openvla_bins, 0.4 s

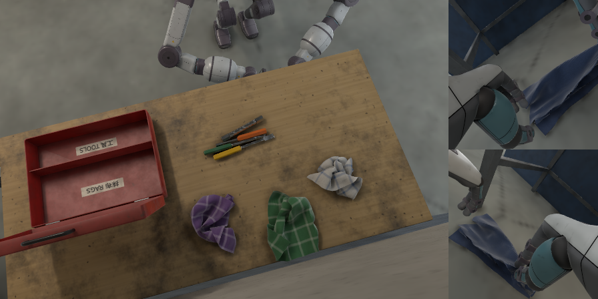R 230 -249 2007, 4 34 94, 54 79 -30, 0, tips 21 42 153, 30 59 154, 6 57 153. L 424 -293 2061, 5 37 93, -18 -91 37, 37, tips 22 -29 153, 30 -87 154, 6 -87 154. Base. Camera 2020, -4 -29 -96

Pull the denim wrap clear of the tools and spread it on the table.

128 128 128 128 128 128 0 128 128 128 128 128 128 128 128 128 134 160 137 135 135 152 75 128 129 128 128 128 128 128 129 128 128 128 128
